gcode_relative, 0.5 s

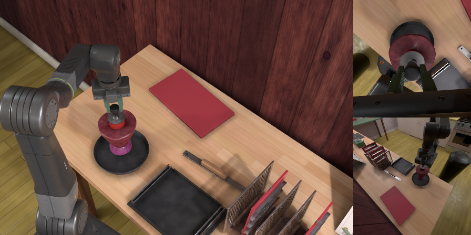R 424 97 264, 0 0 -100, 67 -75 0, 28. Base. Camera -244 -587 1420, 51 34 -79, 56 -83 0

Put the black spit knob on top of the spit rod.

G91 G1 X0.4 Y-0.2 Z-0.1 A0.0 B0.0 C-0.2 S40.3
